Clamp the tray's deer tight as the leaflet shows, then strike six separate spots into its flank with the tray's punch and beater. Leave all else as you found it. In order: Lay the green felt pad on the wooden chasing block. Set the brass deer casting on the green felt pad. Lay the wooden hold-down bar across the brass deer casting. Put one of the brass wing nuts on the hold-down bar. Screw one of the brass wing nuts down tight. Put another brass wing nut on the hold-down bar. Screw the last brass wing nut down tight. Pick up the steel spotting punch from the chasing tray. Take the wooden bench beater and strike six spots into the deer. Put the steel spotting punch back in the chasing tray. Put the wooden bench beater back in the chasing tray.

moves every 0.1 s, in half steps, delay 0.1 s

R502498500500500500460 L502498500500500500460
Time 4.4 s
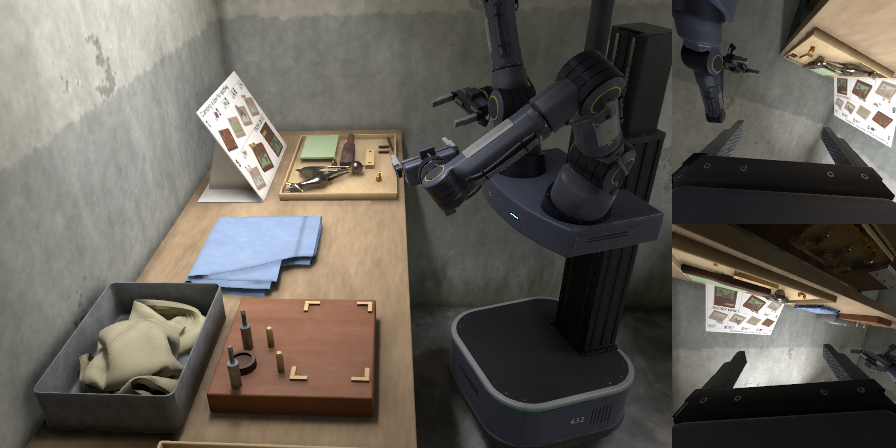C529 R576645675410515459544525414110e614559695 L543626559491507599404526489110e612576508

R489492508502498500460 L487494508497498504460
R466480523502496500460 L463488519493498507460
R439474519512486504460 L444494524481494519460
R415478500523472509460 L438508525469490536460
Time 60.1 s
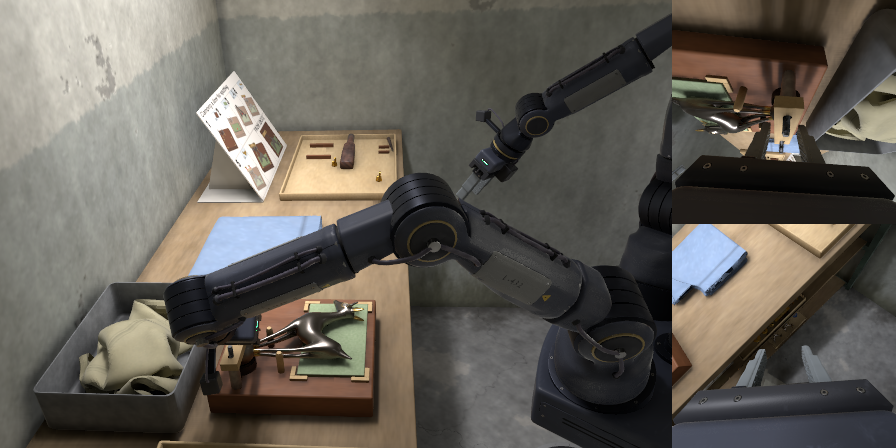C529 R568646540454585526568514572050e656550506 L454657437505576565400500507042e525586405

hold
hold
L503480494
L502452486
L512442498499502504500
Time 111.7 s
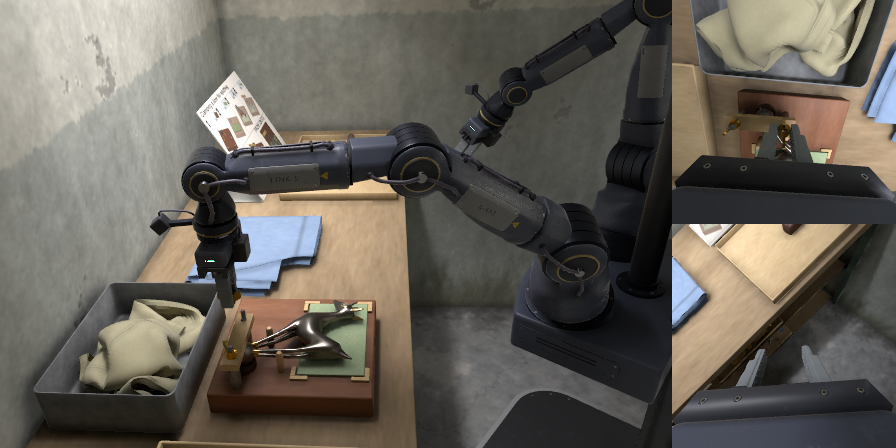C529 R572646589454585526568514572050e660550555 L451647447501600500508500600017e528587455

hold
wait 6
L504498501
L508500501
L512500504
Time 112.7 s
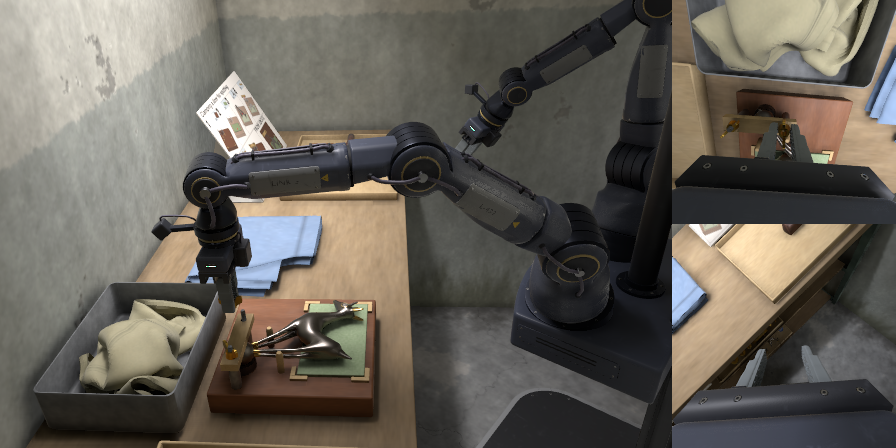C529 R572646589454585526568514572050e660550555 L451647447501600500508500600017e529586455

L514500504
L514502504
L512502502498500502500
L512500502
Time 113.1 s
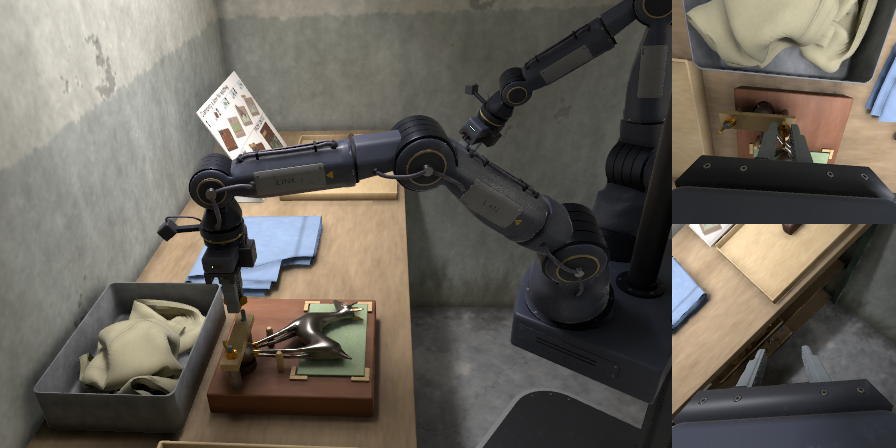C529 R572646589454585526568514572050e660550555 L453648448501600500508500600017e531583455

L514500504
L512500502
L506500501
L502502500
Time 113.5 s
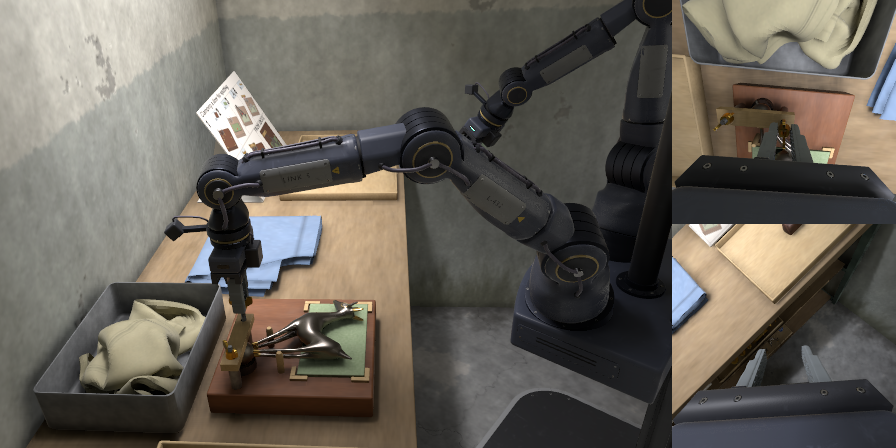C529 R572646589454585526568514572050e660550555 L455649448500600499508501600017e533581455

L502506500
L504508501
L504510501
L502508500
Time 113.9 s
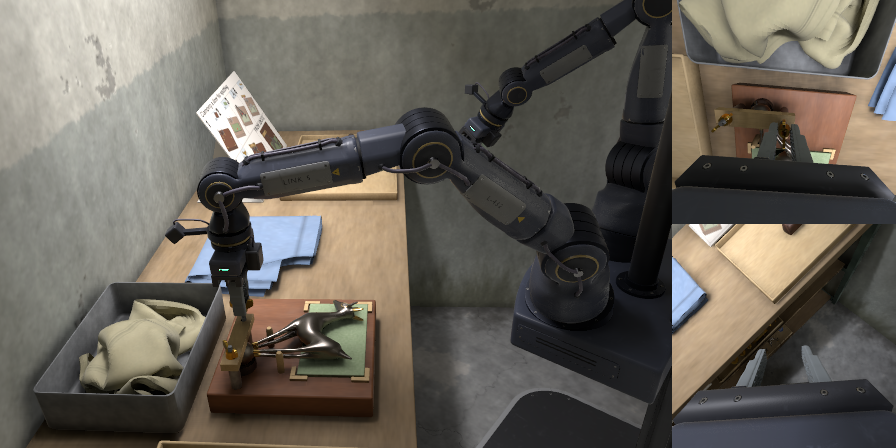C529 R572646589454585526568514572050e660550555 L455651448500600499508501600017e533581455

L502508500
L502508500
L504510501
L504510501
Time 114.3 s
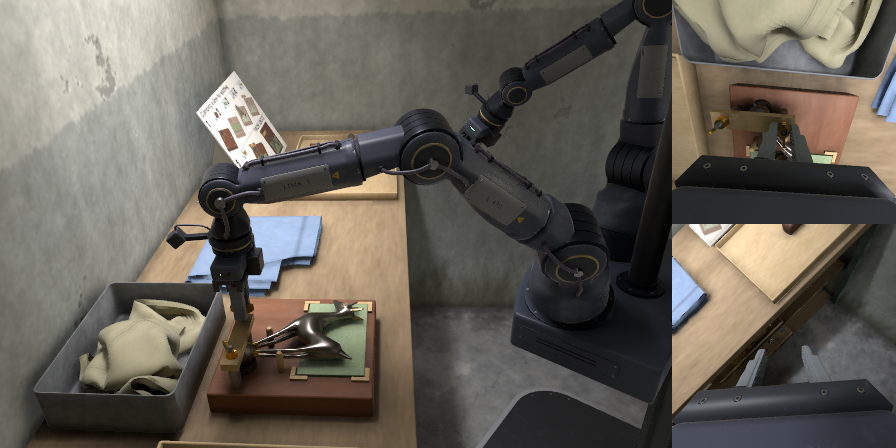C529 R572646589454585526568514572050e660550555 L455653448500600499508501600018e532582454

L504508501
L502498500
hold
hold
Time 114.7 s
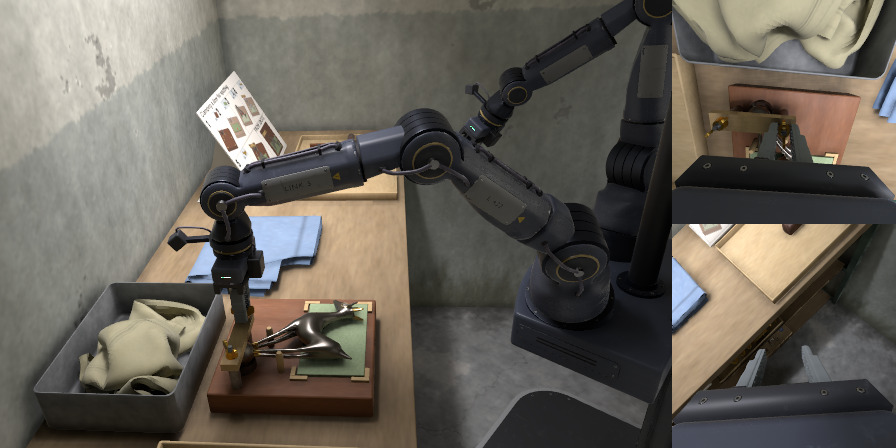C529 R572646589454585526568514572050e660550555 L455654448500600499508501600017e532582454

hold
hold
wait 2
L504500501500508500500
L504500501500544500500
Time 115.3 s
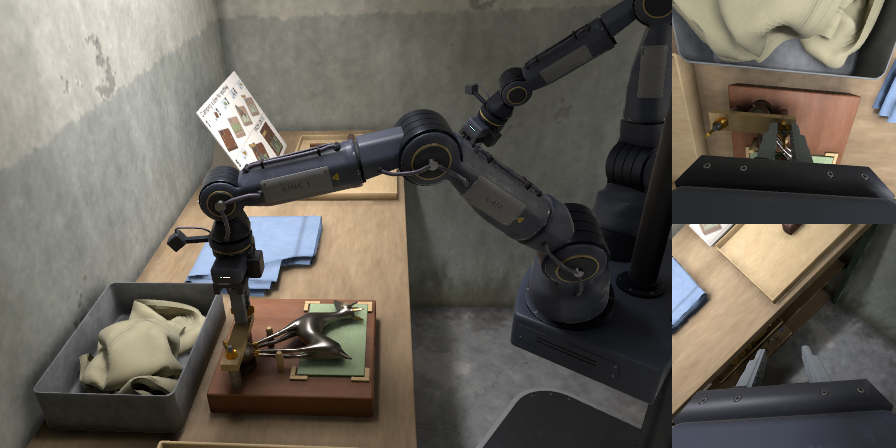C529 R572646589454585526568514572050e660550555 L455654448500600499510501599017e532582454

L502500500500584500500
L502500500500606500500
L502500498500612500500
L502500498500610500500
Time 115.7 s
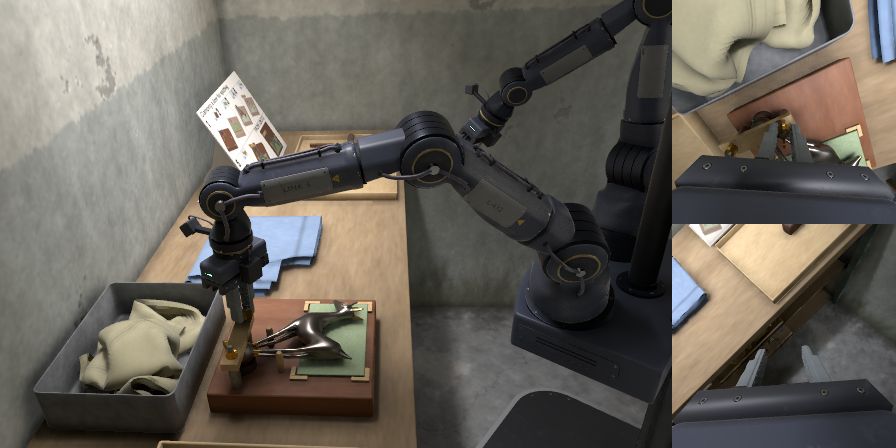C529 R572646589454585526568514572050e660550555 L455654448500600499573501569017e533582452

L502500498500602500500
L502500498500566500500
hold
hold
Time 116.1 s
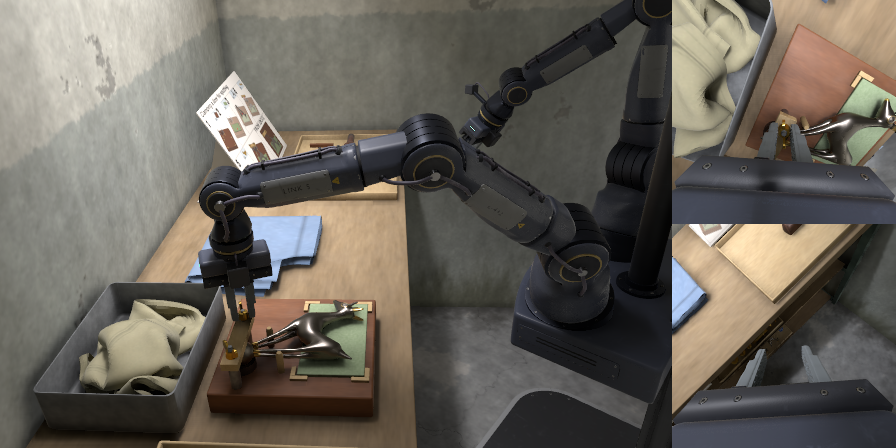C529 R572646589454585526568514572050e660550555 L455654448500600499596500527017e533582450

hold
L502500498498500500521
hold
L502500498500500500500
hold
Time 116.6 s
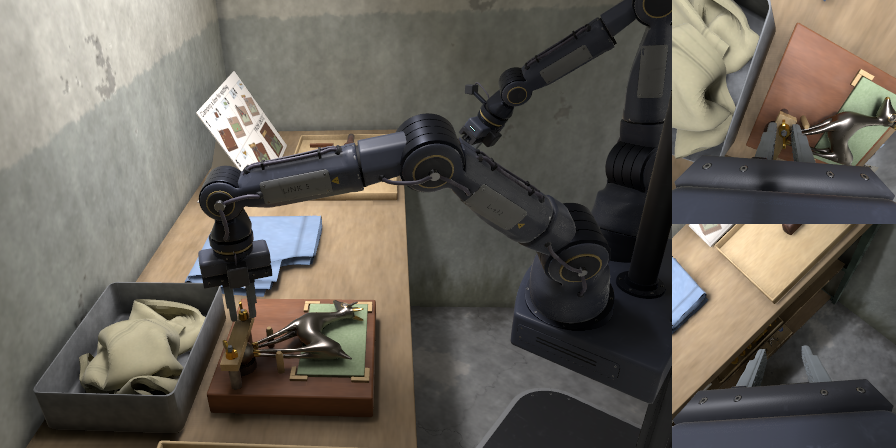C529 R572646589454585526568514572050e660550555 L455654448500600499596500527036e533582450

hold
hold
L504492513500498500500
L510484532500494500500
